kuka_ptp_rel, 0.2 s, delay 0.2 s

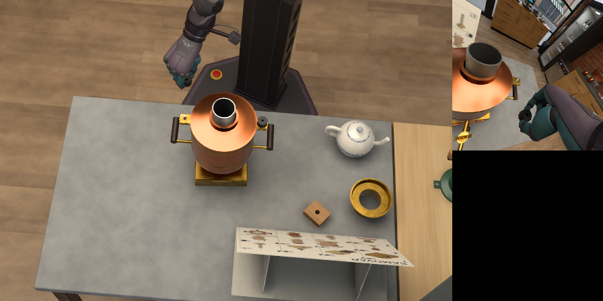R joints 23 50 16 132 13 -39 -20, 433 -38 1064, 0 -1 -100, 99 -17 0, 11, tips 15 28 124, 15 63 125, 7 45 63, -10 42 56, -22 42 51. Torso joints 974. Base. Camera 1236 417 2571, -40 -16 -90, -44 90 3

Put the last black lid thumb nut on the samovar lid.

PTP_REL {A1 -4.98, A2 -0.20, A3 -3.29, A4 -5.25, A5 10.46, A6 3.92, A7 -4.76}
GRIP(0.0)
